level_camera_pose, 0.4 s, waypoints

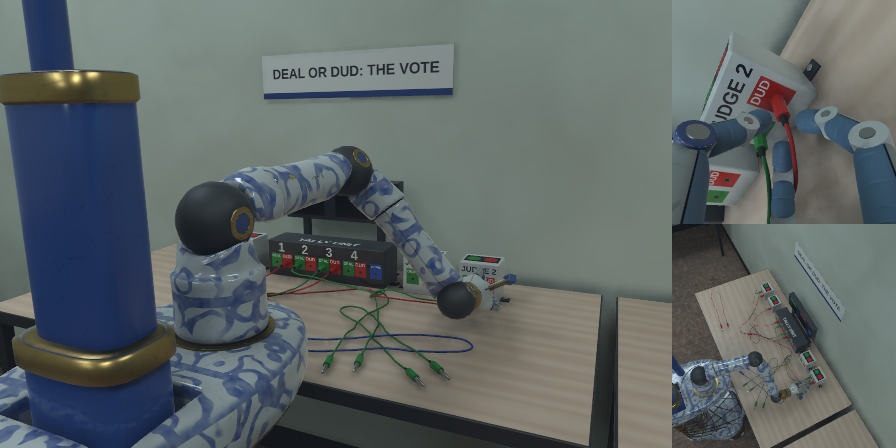R 331 444 1235, 43 26 87, -11 97 -24, 22, tips 0 -20 147, 17 9 146, -16 8 146. Base. Camera 489, 0 21 98, 100 2 0
R583611559543526587489597476022t500500500i500500500m500500500 B500500500

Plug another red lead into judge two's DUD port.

R579600551543526587489597476027t500499500i502501500m497503501
